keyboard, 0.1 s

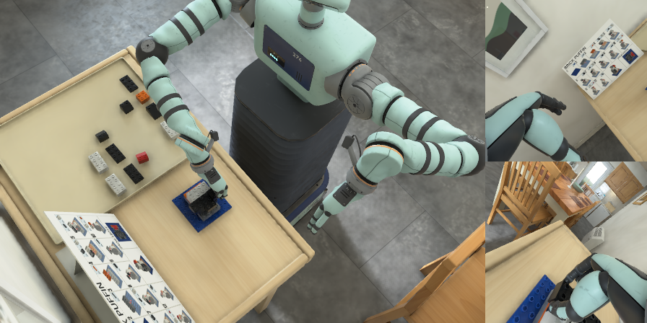R 24 1400 604, 0 100 1, 64 1 -77, 17, tips 12 18 104, 12 57 105, 6 37 52. L 260 1071 417, 0 100 0, 72 0 69, 81, tips 13 10 103, 18 -89 104, 3 -90 105. Base. Camera 2324, 6 89 45, 100 -7 0

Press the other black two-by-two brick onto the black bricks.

R> f1 i1 e1 l1 x15
